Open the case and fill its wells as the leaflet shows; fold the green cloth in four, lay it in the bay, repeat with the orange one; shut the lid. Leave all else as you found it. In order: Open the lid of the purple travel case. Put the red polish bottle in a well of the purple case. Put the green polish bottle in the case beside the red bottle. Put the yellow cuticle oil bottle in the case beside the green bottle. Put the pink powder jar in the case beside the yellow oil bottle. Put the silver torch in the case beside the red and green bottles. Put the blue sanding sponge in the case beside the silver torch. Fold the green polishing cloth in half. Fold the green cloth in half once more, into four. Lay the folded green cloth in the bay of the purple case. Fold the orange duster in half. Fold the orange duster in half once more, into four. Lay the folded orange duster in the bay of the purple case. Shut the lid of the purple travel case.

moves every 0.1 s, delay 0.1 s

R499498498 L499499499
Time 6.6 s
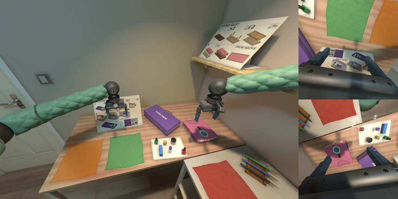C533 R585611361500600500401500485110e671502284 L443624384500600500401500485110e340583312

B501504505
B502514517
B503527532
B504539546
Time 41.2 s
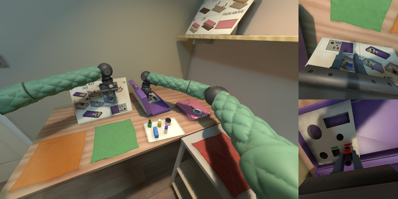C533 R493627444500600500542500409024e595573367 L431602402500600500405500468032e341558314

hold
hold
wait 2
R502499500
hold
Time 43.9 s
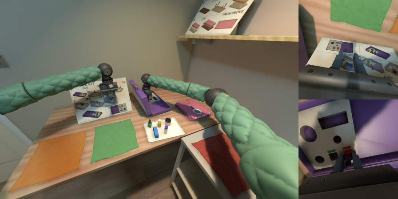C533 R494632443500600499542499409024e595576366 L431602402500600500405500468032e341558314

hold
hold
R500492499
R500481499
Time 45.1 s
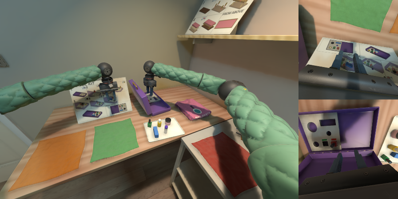C533 R501603424501600500559500419037e609563363 L431602402500600500405500468032e341558314

R518489447499485500500e530498486
R515489446499486500500
R510491444499487500500
R506491443499487500500
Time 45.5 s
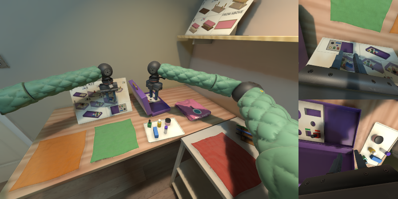C533 R507600405500600500573500431037e622562356 L431603402500600500405500468032e341558314

R497496445499486500500
R488503447500484500500e498505501
R480514452500483500500e489509506
R476524460499483500500e483515509
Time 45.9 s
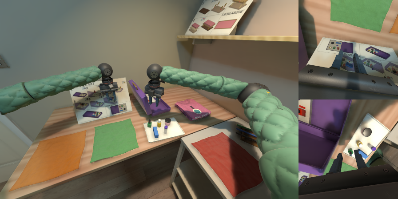C533 R507598382500600501585500448037e627562354 L431602402500600500405500468032e341558314

R481531474499488500500e486520507
R489535486499494501500e491520503
R497529494500498501500e496518500
R500521497
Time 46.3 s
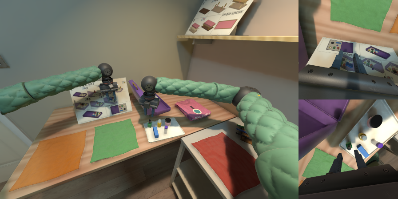C533 R499613371500600500593500464037e623568356 L431602402500600500405500468032e341558314

R501510499
R500504499
hold
R500498499
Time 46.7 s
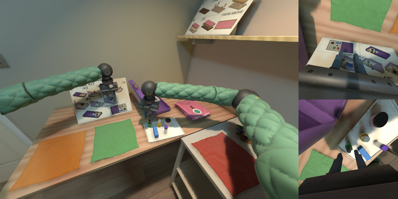C533 R499617370500600500593500464037e623572355 L431602402500600500405500468032e341558314

hold
hold
R502507499499496500500
R503516499499493500500
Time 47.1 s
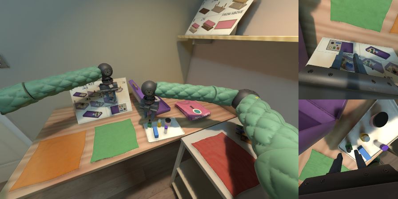C533 R499617370500600500594500465037e623572355 L431602402500600500405500468032e341558314

R503523500
R502525500
R501524499
R500519499
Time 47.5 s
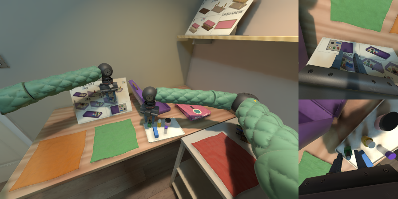C533 R500626370500600499595500470037e624577354 L431602402500600500405500468032e341558314

R500510498
R500503498
R500499499
R500499499500499500463
hold
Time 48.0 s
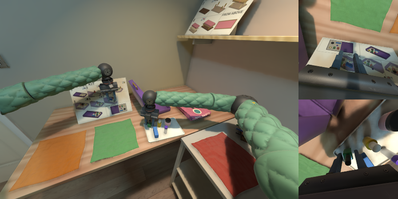C533 R500632370500600499595500470037e625580354 L431602402500600500405500468032e341558314

hold
hold
hold
hold
R501489500500503500500
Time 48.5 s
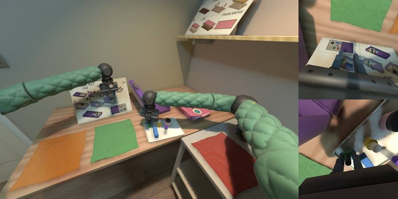C533 R500632370500600499596500471024e624580354 L431602402500600500405500468032e341558314

R504478502500505500500
R513467508501508500500e507483498
R522462513500511500500
R529462519500512500500
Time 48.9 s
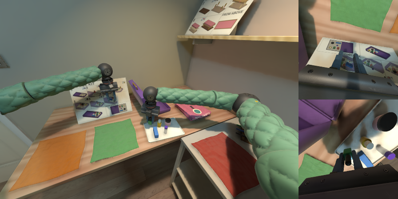C533 R502624372500600500593500464024e627575353 L431603402500600500405500468032e341558314

R530466524500511500500
R523470533500511499500
R513475542500512499500
R498484546500510499500e483492512
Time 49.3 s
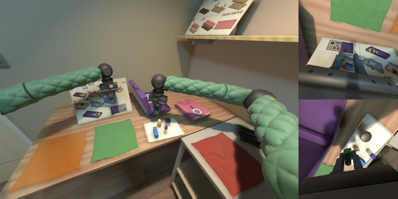C533 R513610383500600500586500449024e634568349 L431602402500600500405500468032e341558314

R487492548501508500500
R480496549501507500500
R478498548501507500500
R477500547501508500500
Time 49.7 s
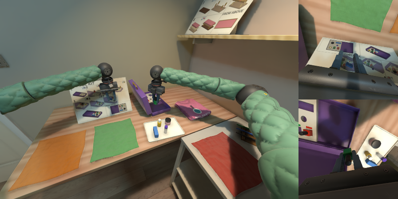C533 R510605403500600499578499438024e625565355 L431602402500600500405500468032e341558314

R478500548501508500500e459501519
R478501547501509500500e458500518
R478503548502511500500e455499518
R478507549502512500500
